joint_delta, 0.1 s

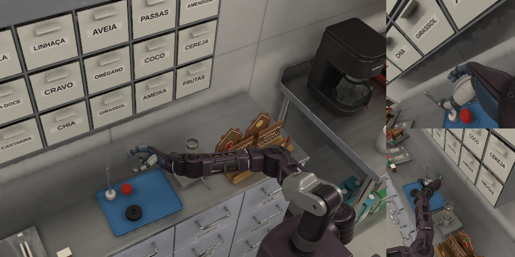R joints 72 17 -84 85 6 -32 154, 624 146 156, 25 94 -24, 96 -26 -4, 50, tips 13 8 105, 20 71 105, 6 71 105, -8 34 56, -18 33 50. Torso joints 705. Base. Camera -207 556 1322, 54 -42 -73, -56 -83 6

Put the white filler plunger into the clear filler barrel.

R396428614414387580485501t500500500m500500500r500500499l500500500 T499
